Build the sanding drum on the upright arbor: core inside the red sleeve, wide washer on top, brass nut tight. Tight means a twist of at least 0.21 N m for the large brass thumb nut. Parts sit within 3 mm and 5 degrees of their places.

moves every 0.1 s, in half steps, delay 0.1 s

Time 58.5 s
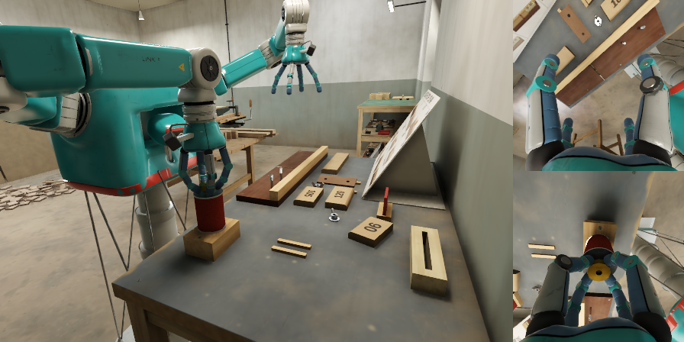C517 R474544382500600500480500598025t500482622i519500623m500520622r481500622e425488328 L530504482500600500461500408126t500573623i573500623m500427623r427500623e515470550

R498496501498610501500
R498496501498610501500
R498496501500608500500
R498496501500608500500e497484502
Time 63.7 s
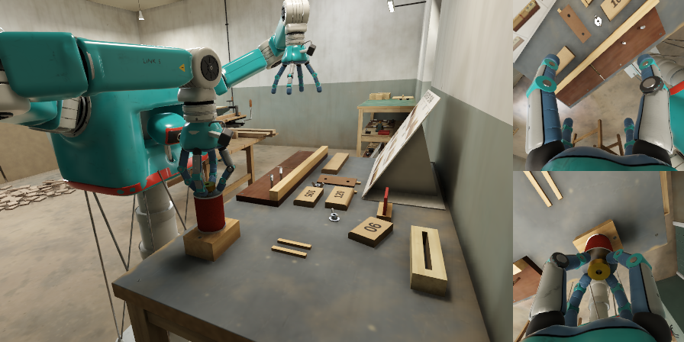C517 R474544382500600500400500494035t500476623i524500623m500524623r476500623e426492327 L529504482500600500461500408126t500573623i573500623m500427623r427500623e515470550

R498496501500400500500e499500498
R497496500500438500500
R497496500500478500500
hold
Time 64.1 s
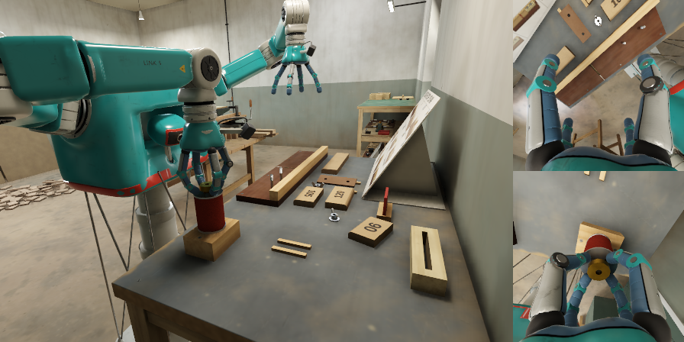C517 R474543382500600500420500440035t500476623i524500623m500524623r476500623e426492327 L530504482500600500461500408126t500573623i573500623m500427623r427500623e515471550

hold
R500498500500502500500t500504500i496500500m500497500r503500500
R500498500500506500500t500505500m500496500r504500500
R498498501500518500500i496500500
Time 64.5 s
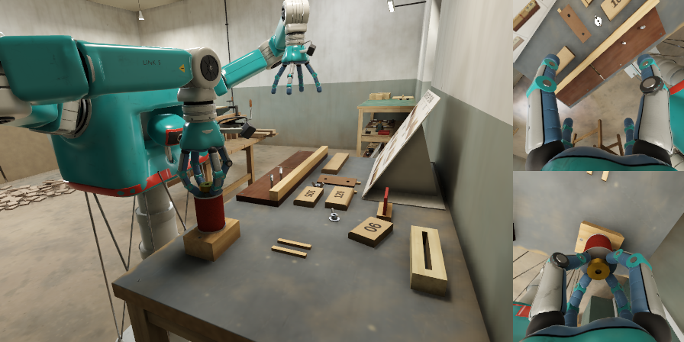C517 R474543382500600500419500441033t500477623i523500623m500524623r477500623e426492328 L530504482500600500461500408126t500573623i573500623m500427623r427500623e515471550

R498498501499536498500i495500500m500496500r504500500
R498498501499566498500t500502499i496500499m500497499r503500499
R498498501500594500500t500507497i489500495m500490496r510500496
R498498501500606500500t500512494i483500491m500483492r517500492
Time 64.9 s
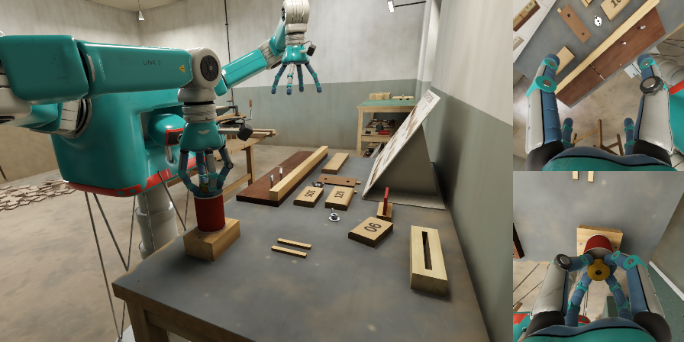C517 R474544382500600500403500475028t500480623i520500623m500521623r479500623e426491328 L530504482500600500461500408126t500573623i573500623m500427623r427500623e515471550

R498498501500608500500t500513494i482500490m500482491r518500491
R498496501500608500500
R498496501500608500500e498486501
R498496501498608501500
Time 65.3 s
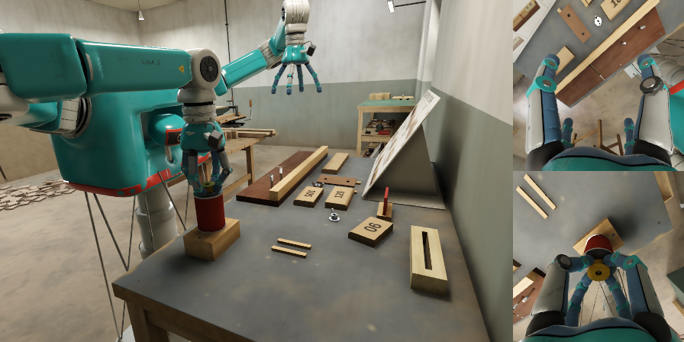C517 R474544382500600500415500553024t500482622i519500622m500519622r481500622e425490328 L530504482500600500461500408126t500573623i573500623m500427623r427500623e515471550

R498496501498608501500
R498496501500610500500
R498496501500608500500
R498496501500608500500
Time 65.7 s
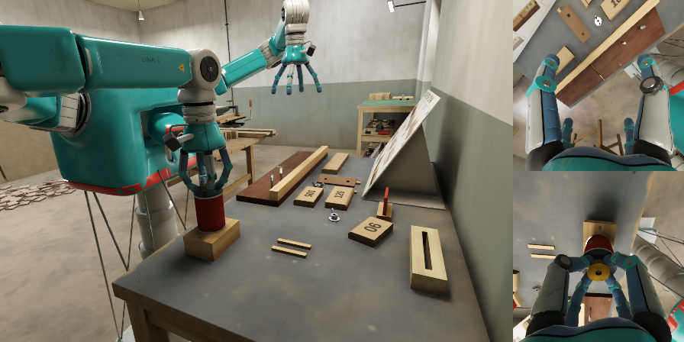C517 R474544382500600500480500598024t500482622i519500622m500519622r481500622e425488328 L530504482500600500461500408126t500573623i573500623m500427623r427500623e515470550

R501496502498608501500e501488502
R501496502498608501500
R498496501500608500500
R498496501500610500500
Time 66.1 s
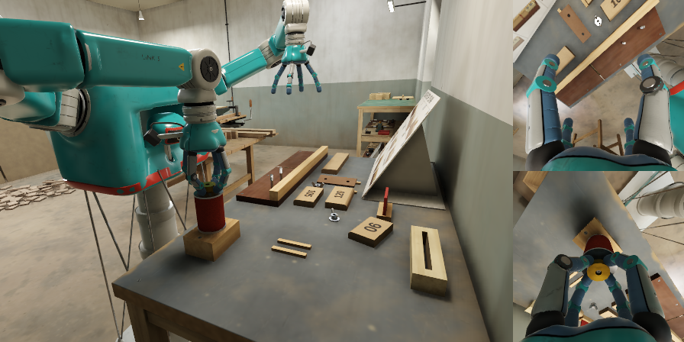C517 R474544382500600500557500582024t500481622i519500622m500519622r481500622e425487328 L529504482500600500461500408126t500573623i573500623m500427623r427500623e515470550

R500496500500610500500e501490504
R500496500500608500500
R500496500500608500500
R500496500500608500500e500490503
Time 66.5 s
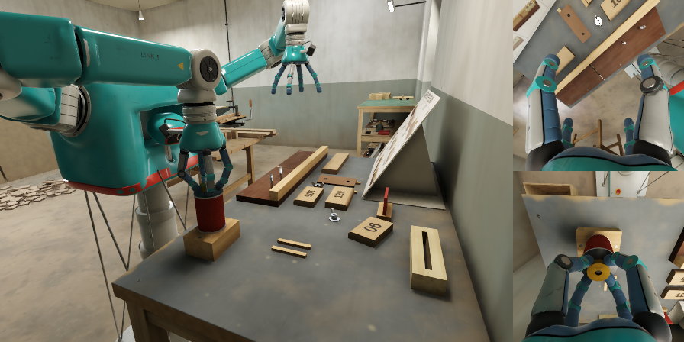C517 R474544382500600500599500514024t500481622i519500622m500519622r481500622e425485328 L530504482500600500461500408126t500573623i573500623m500427623r427500623e515470550

R498496501500608500500
R498496501500610500500
R500496500500610500500
R500496500500608500500e501488504
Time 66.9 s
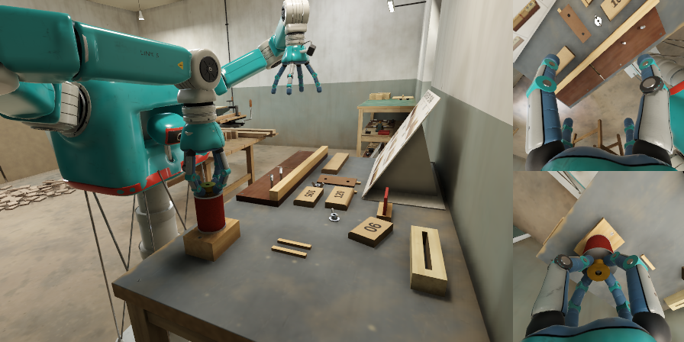C517 R474544382500600500584500446024t500482622i519500622m500519622r481500622e425483329 L530504482500600500461500408126t500573623i573500623m500427623r427500623e515470550

R498496501498608501500t500508496i489499495m500489495r511499495
R498496501498608501500
R498496501500608500500i489499495r511499495
R498496501500608500500i489499495e497486502
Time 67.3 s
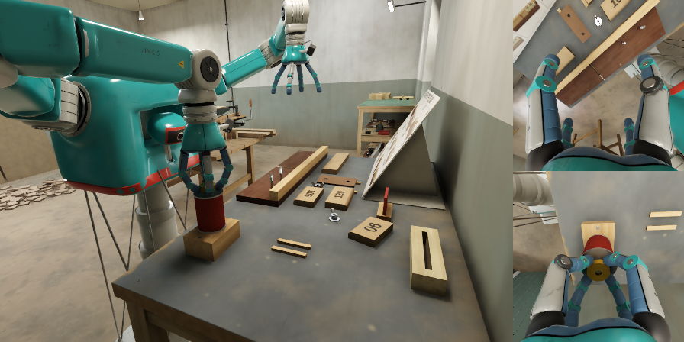C517 R474544382500600500518500402025t500481622i519500622m500519622r480500622e425481329 L530504482500600500461500408126t500573623i573500623m500427623r427500623e515470550

R498496501500602500500i489499495r512499495
R498496501500564500500
hold
hold
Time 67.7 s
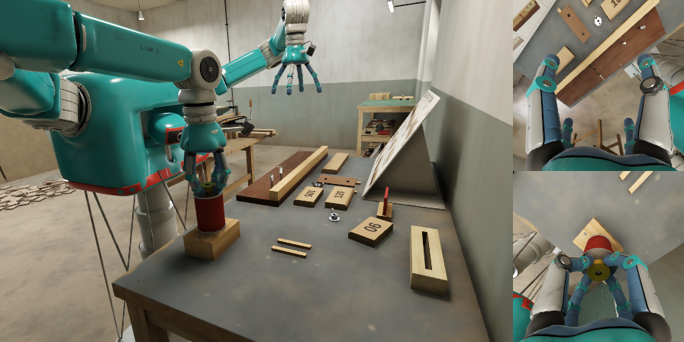C517 R474544382500600500451500413025t500481622i519500622m500520622r480500622e425479330 L530504482500600500461500408126t500573623i573500623m500427623r427500623e515470550

hold
Rt500504499i494500498m500494498r506500498
R498496501500494500500t500499500i499500500m500499500r501500500
R498496501500482500500t500498500i501500500m500501500r499500500
R498498501500464500500t500497500i503500500m500503500r497500500
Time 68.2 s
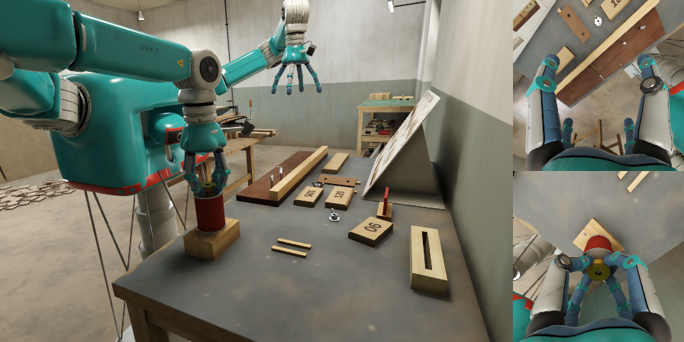C517 R474544382500600500455500411027t500480623i520500623m500521623r480500623e425479330 L530504482500600500461500408126t500573623i573500623m500427623r427500623e515470550

R498498501499434498500
R497498500500406500500
R497498500500394500500
R498496501502392499500e499504498
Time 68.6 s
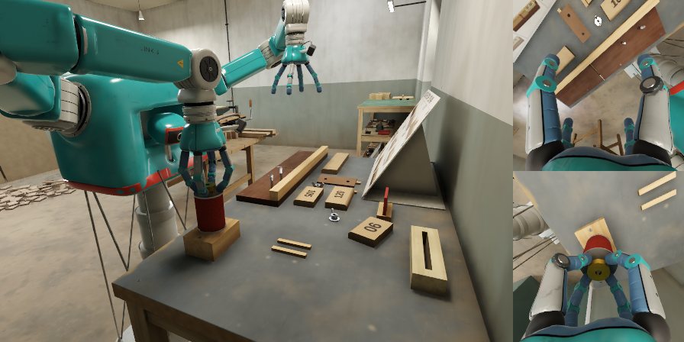C517 R474544382500600500508500400032t500478623i522500623m500523623r477500623e425482329 L530504482500600500461500408126t500573623i573500623m500427623r427500623e515470550

R498496501502392499500i501500500
R498498501500392500500t500499500r499500500
R497498500500392500500t500498500i502500500m500501500
R500498500500392500500
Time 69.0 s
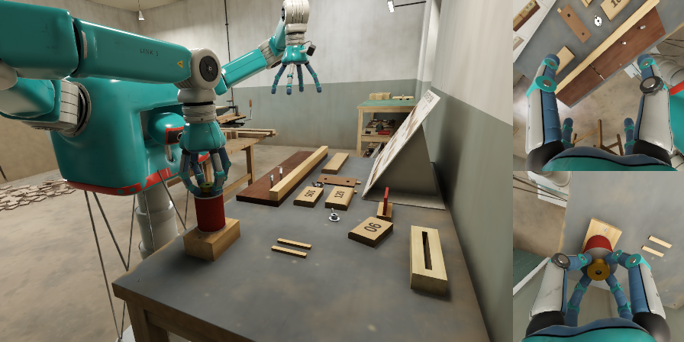C517 R474544382500600500578500438032t500477623i523500623m500523623r477500623e425483329 L529504482500600500461500408126t500573623i573500623m500427623r427500623e515470550

R500498500500392500500e502506499
R498496501502392499500
R497496500502392499500
R497498500499392498500
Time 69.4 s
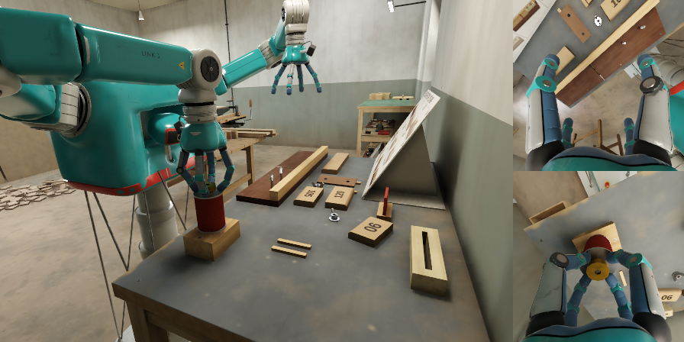C517 R474544382500600500599500514035t500476623i524500623m500524623r476500623e425485328 L530504482500600500461500408126t500573623i573500623m500427623r427500623e515470550

R498498501499392498500e503504500
R498498501500392500500
R498498501500392500500
R498498501500392500500
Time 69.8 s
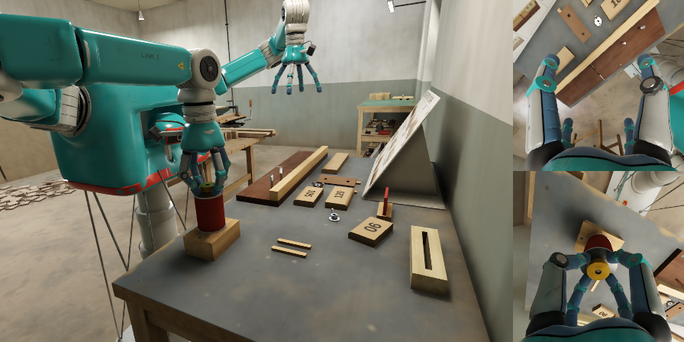C517 R474544382500600500566500575035t500476623i524500623m500524623r476500623e425486328 L530504482500600500461500408126t500573623i573500623m500427623r427500623e515470550

R500496500500392500500
R500496500502392499500e499506498
R497498500502392499500
R497498500500392500500
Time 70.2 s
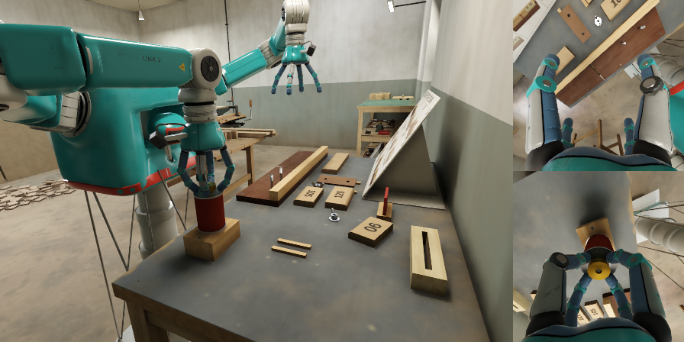C517 R474544382500600500480500598035t500476623i524500623m500524623r476500623e425489328 L530504482500600500461500408126t500573623i573500623m500427623r427500623e515470550

R498498501500392500500e503506500
R498498501500392500500
R498498501500392497500
R498498501502392499500
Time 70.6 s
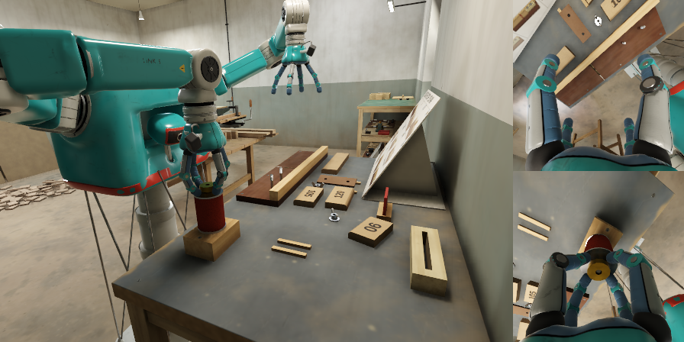C517 R474544382500600500415500553035t500476623i524500623m500524623r476500623e426491328 L530504482500600500461500408126t500573623i573500623m500427623r427500623e515470550

R498496501500392500500e502506499
R498496501500392500500
R498498501502392499500
R497498500502398499500e497502500
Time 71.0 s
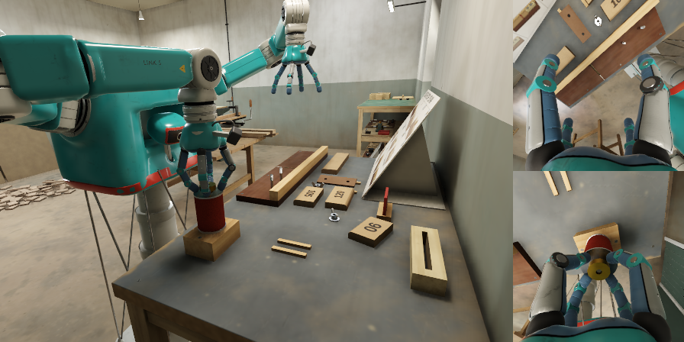C517 R474544382500600500401500485035t500476623i524500623m500524623r476500623e426492328 L530504482500600500461500408126t500573623i573500623m500427623r427500623e515470550

R499498498499436498500
R498496501499478498500
hold
hold
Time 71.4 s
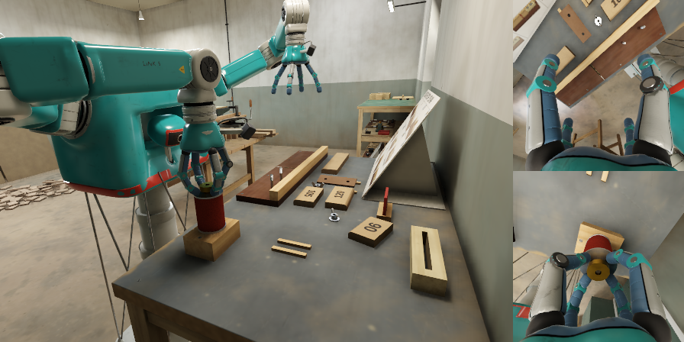C517 R474544382501600500420500440035t500476623i524500623m500524623r476500623e426492327 L530503482500600500461500408126t500573623i573500623m500427623r427500623e515471550

R500498500500502500500t500504500i497500500m500497500r503500500
R500498500500506500500i496500500m500496500r504500500
R498498501500518500500t500504500
R498498501500536500500t500504500i496500500m500496500r504500500
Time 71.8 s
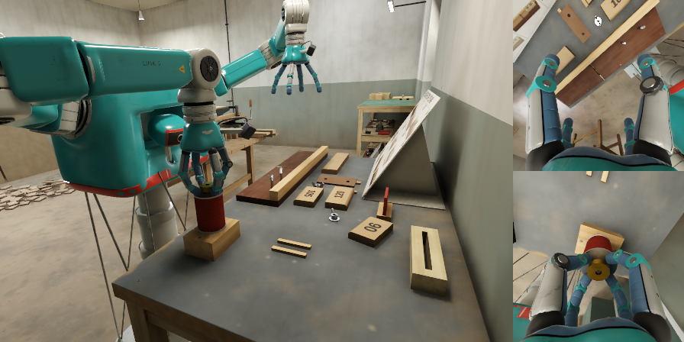C517 R474544382501600500419500441031t500478623i522500623m500522623r478500623e426492327 L530504482500600500461500408126t500573623i573500623m500427623r427500623e515471550

R498498501500566500500t500499500i496500500m500501500r499500500
R498498501500594500500t500504498i493500497m500493497r507500497
R497498500500606500500t500513493i481500490m500480490r520500490
R497498500500608500500t500520488i472500482m500471482r529500482
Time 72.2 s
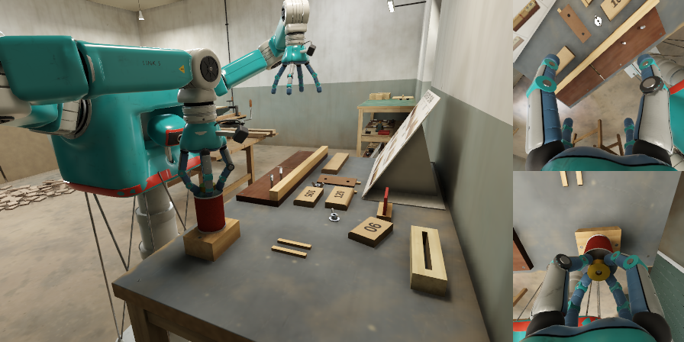C517 R474544382501600500400501495027t500481622i519500623m500521623r480500623e426491327 L530504482500600500461500408126t500573623i573500623m500427623r427500623e515471550

R498496501498608501500t500515492i478500487m500477487r523500487
R498496501498608501500i478500487r523500487e501486502
R498496501500608500500t500515493i477500487m500477487
R498496501500610500500t500516492i476500486m500476486r524500486
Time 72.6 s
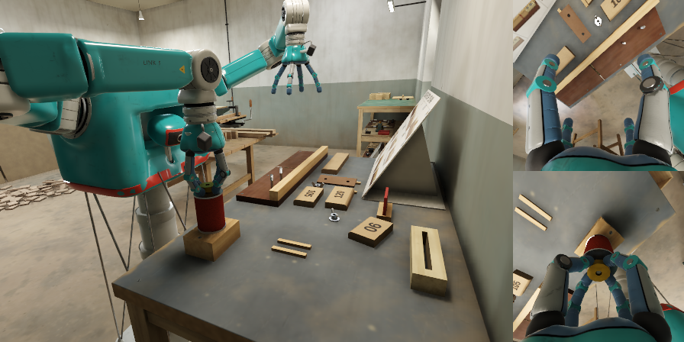C517 R474544382500600500428500569024t500482622i518500622m500519622r481500622e425489328 L530503482500600500461500408126t500573623i573500623m500427623r427500623e515470550

R498496501500610500500r525500486
R500496503500608500500t500517491i475500485m500475485r525500485
R500496503500608500500m500474485r526500485e498486501
R498496501500608500500t500519489i472500482m500472482r528500482
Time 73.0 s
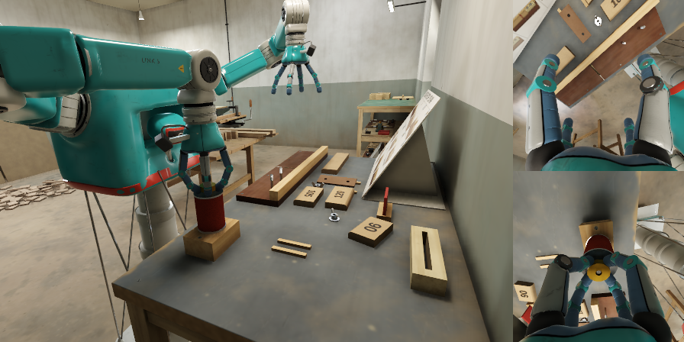C517 R474544382500600500501500600024t500482622i518500622m500519622r481500622e425488328 L530504482500600500461500408126t500573623i573500623m500427623r427500623e515470550

R498496501500610500500t500521488i470500480m500469480r531500480
R500496503500610500500
R501496502501608502500
R501496502501608502500r530500480
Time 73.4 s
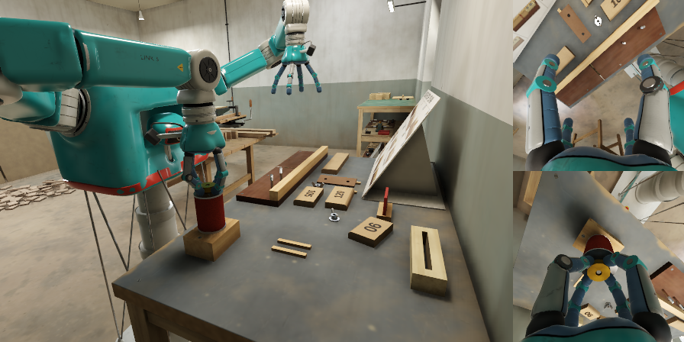C517 R474544382500600500574500567023t500482622i518500622m500519622r481500622e425486328 L529504482500600500461500408126t500573623i573500623m500427623r427500623e515470550

R500496500500610500500e498484504
R500496500500606500500
R501496502500590500500
R500496500500572500500
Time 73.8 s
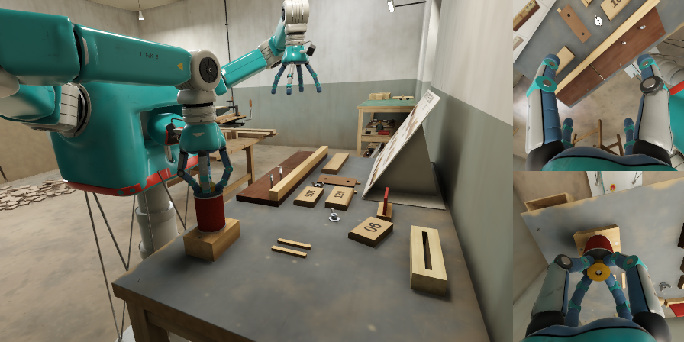C517 R474544382500600500600500496023t500482622i518500622m500519622r481500622e425484329 L529504482500600500461500408126t500573623i573500623m500427623r427500623e515471550

R500496500500562500500
R500496500500560500500
R500496500500560500500
R500496500500558500500
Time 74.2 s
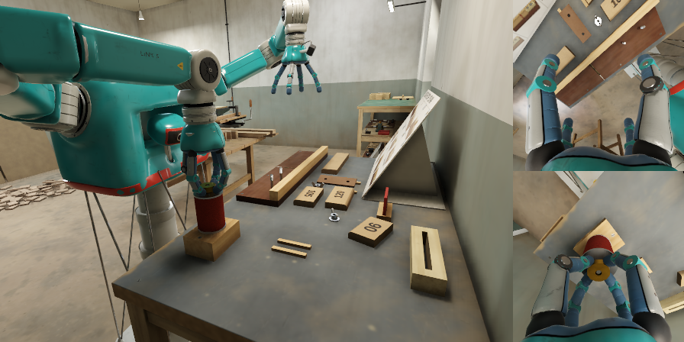C517 R474544382500600500587500451023t500482622i518500622m500519622r481500622e425483329 L529504482500600500461500408126t500573623i573500623m500427623r427500623e515471550

R500496500500546500500
R500496500500532500500
R500496500500524500500
R500496500500522500500
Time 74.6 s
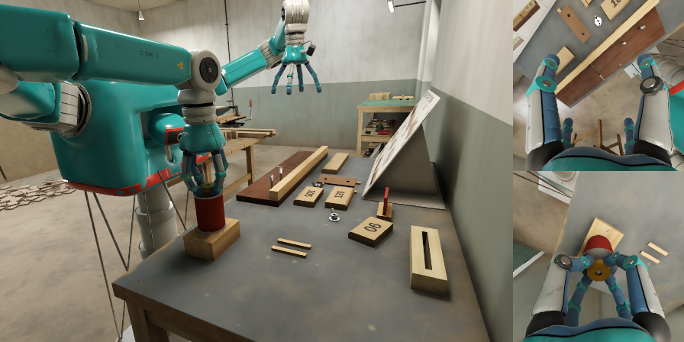C517 R474544382500600500570500428024t500482622i518500622m500519622r481500622e425483329 L529504482500600500461500408126t500573623i573500623m500427623r427500623e515471550

R500496500500522500500
R500496500500524500500
R498498501500496500500
Rt500521487m501470481
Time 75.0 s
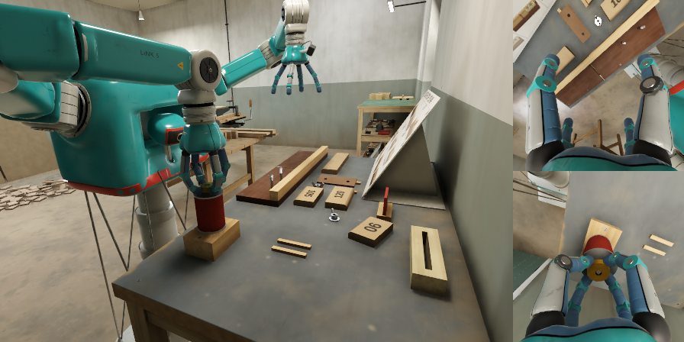C517 R474544382500600500561500420024t500482622i518500622m500519622r481500622e425483329 L529504482500600500461500408126t500573623i573500623m500427623r427500623e515471550

hold
Rm501470480
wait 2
Rt500516491i476500486m501476486r524500486
Rt500506497i491500496m500491496r509500496
Rt500499500i501500500m500501500r499500500
R498496501t500498500i502500500m500502500r498500500
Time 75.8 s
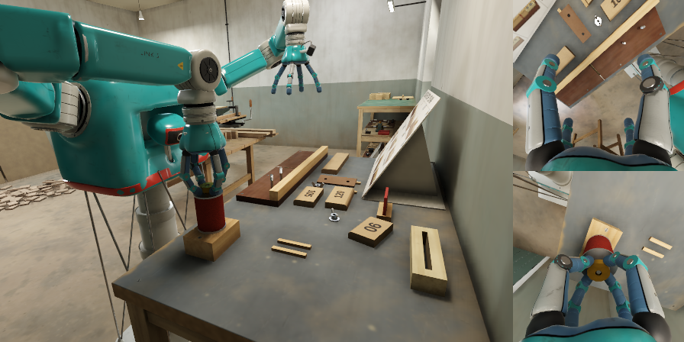C517 R474544382500600500565500424025t500481622i519500622m500520622r481500622e425483329 L530504482500600500461500408126t500573623i573500623m500427623r427500623e515471550

R500484500500502500500t500497500i503500500m500503500r497500500
R500470500t500496500i504500500m500503500r497500500
R498446501t500486500i513500500m500512500r487500500
R497428500t500479501i521500501m500520501r480500501
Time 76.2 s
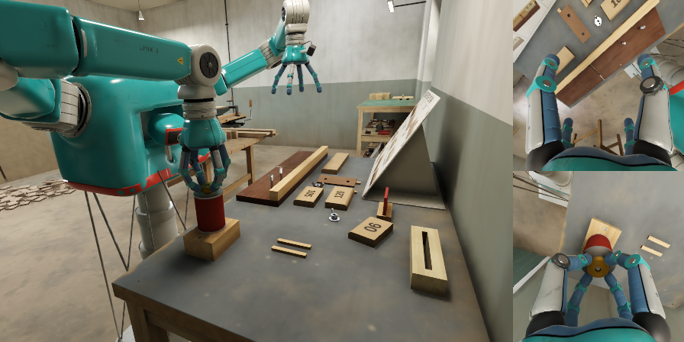C517 R474540382500600500565500424032t500477622i522500622m500523622r477500622e424481329 L530504482500600500461500408126t500573623i573500623m500427623r427500623e515471550

R497420500t500478501i522500501m500522501r478500501
R498424501
R498442501i509500500
R498460501
